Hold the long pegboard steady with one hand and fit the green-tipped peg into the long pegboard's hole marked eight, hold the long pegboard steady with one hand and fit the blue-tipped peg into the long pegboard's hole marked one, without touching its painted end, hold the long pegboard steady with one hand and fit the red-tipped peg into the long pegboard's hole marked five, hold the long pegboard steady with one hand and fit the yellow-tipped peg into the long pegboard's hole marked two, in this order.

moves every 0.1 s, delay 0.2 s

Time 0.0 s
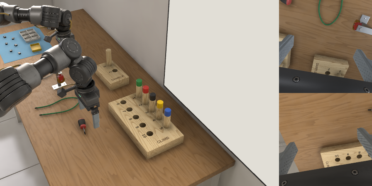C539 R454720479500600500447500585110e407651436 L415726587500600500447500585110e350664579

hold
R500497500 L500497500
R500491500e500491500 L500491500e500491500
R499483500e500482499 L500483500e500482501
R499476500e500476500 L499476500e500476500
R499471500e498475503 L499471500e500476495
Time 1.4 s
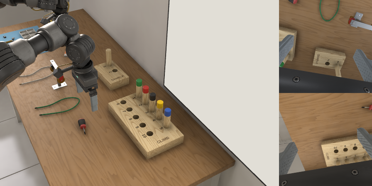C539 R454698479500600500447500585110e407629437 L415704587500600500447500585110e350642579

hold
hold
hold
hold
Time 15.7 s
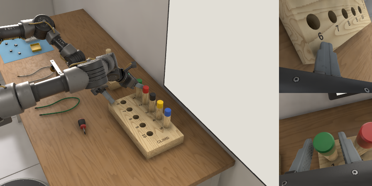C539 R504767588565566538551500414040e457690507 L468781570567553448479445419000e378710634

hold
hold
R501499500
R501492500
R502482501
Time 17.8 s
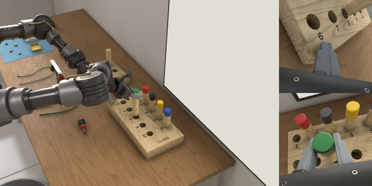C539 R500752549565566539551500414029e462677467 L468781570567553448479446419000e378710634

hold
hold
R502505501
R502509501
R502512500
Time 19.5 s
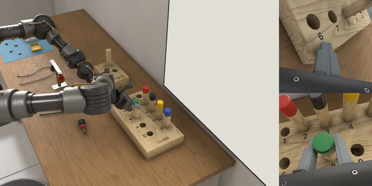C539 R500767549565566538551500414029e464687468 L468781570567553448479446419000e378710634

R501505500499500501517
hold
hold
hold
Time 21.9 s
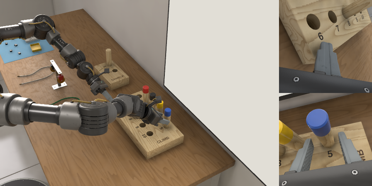C539 R533772530565566538551500414046e463696454 L468781570567553448480445419000e378710634

R512512507
R507508505
R503504502
hold
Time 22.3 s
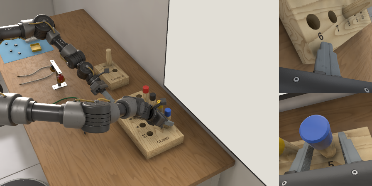C539 R537777533565566538551500414046e464700459 L468781570567553448480445419000e378710634

R501502500
hold
R501502501500500500460
R501501501500500500460
R501501500500500500460
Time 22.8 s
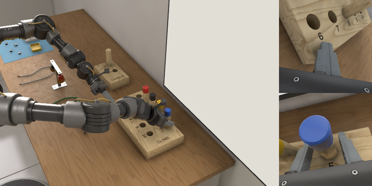C539 R537777533565566538551500414046e464700459 L468781570567553448479445419000e378710634

R502501500500500500460
hold
hold
R501497500
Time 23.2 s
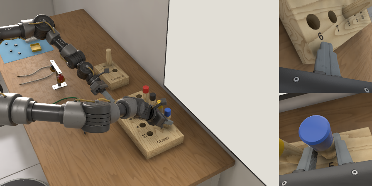C539 R537777533565566538551500414029e464700459 L468781570567553448479445419000e378710634

R501489500
R502478500
R502469501
R498466500
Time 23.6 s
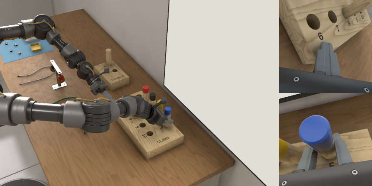C539 R537772533565566538551500414029e464697458 L468781570567553448479445419000e378710634

R492469498
R481478497e496481486
R468488497
R461495508
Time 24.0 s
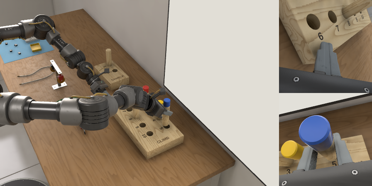C539 R533760532565566538551500414029e463689453 L468781570567553448479445419000e378710634

R463500526
R468501543
R471503551e505494546
R472501552e503493550
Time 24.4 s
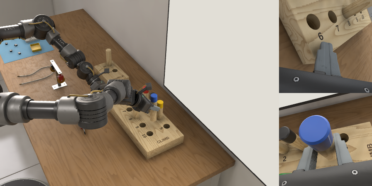C539 R517758540565566538551500414029e463687457 L468781570567553448479446419000e378710634

R472501551e501496553
R472501550e498498552
R472501551e495500553
R476502549e493502552
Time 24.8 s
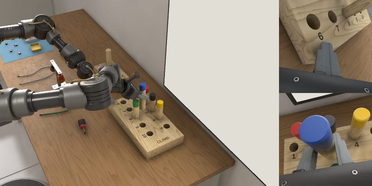C539 R505758561565566538551500414029e464685477 L468781570567553448479446419000e378710634

R484505544e491503545
R497507538
R509509532
R516510525
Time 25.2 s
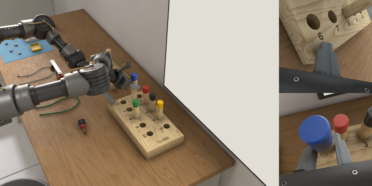C539 R498759579565566538551500414029e460686496 L468781570567553448479445419000e378710634

R518509519
R515507512
R508504505
hold
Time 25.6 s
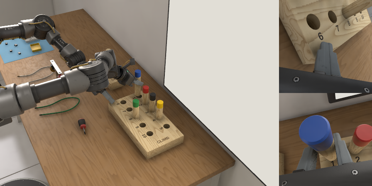C539 R504762588565566538551500414029e458691504 L468781570567553448479445419000e378710634

hold
hold
hold
R502505500
R502509500
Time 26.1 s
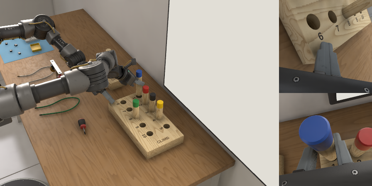C539 R504762588565566538551500414029e458691504 L468781570567553448479445419000e378710634

R502512500
R502512500
R501513500
R501514500
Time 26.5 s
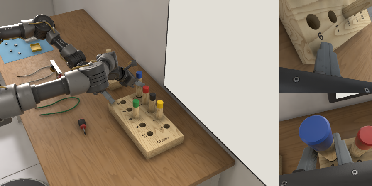C539 R505765588565566538551500414029e458693505 L468781570567553448479445419000e378710634

R502515501
R502515501
R501515500
R501515500
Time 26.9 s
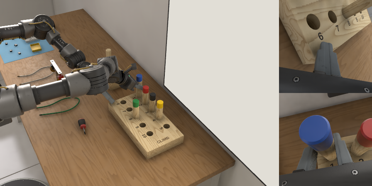C539 R505771588565566538551500414029e458697505 L468781570567553448479445419000e378710634

R501515500
R501514500
R501509500
hold
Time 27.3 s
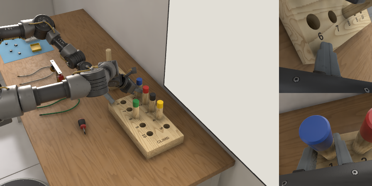C539 R504776588565566538551500414029e458700506 L468781570567553448479445419000e378710634

hold
hold
R501505501500500501517
hold
hold
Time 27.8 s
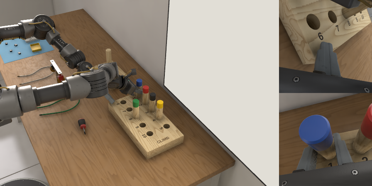C539 R504777588566565538551500414029e458701506 L468781570567553448479446419000e378710634

hold
R498498498
R494493495
R487486491
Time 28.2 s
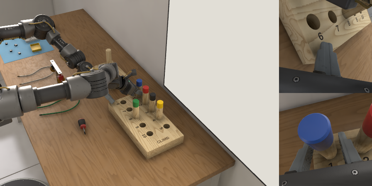C539 R504778588565565538551500414046e458701505 L468781570567553448479445419000e378710634

R479478487e505479489
R478473483
R483470479
R496470473
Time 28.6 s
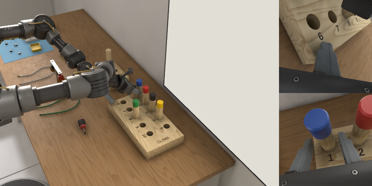C539 R497771584565565539551500414046e460694501 L468781570567553448479445419000e378710634

R510471467499500501500
R519477468
R523489479
R524503493
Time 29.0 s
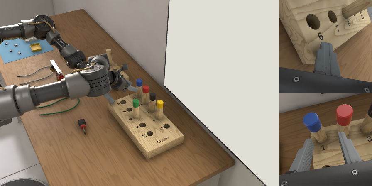C539 R496758572565566539551500414046e462685488 L468781570567553448479445419000e378710634

R525515505
R523521511
R520520511e499512512
R517517510
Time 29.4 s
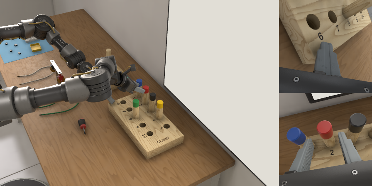C539 R506760570565566538551500414046e463689487 L468781570567553448479446419000e378710634

R514515508
R510512506
hold
hold
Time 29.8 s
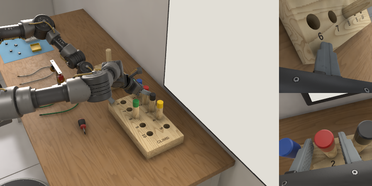C539 R512766574565566538551500414046e462693491 L468781570567553448479445419000e378710634

hold
R502501500
R502501500500500500460
R502502500500500500460
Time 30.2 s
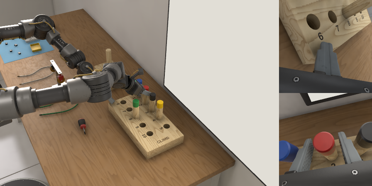C539 R512767574565566538551500414046e462693491 L468781570567553448479445419000e378710634

R501502500500500500460
R502502500500500500460
R502501501500500500470
hold
R501500501
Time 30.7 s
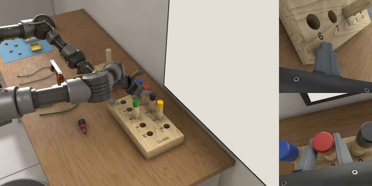C539 R512767574565566538551500414029e463693491 L468781570567553448479446419000e378710634

R501493500
R501484500
R501474500
R501468500
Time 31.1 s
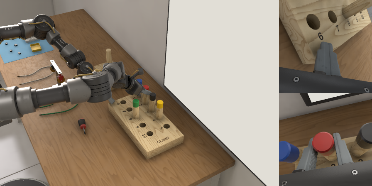C539 R512765574565566538551500414029e462691490 L468781570567553448479445419000e378710634

R498469497
R494474492
R486484481e501484482
R482494469e502487471
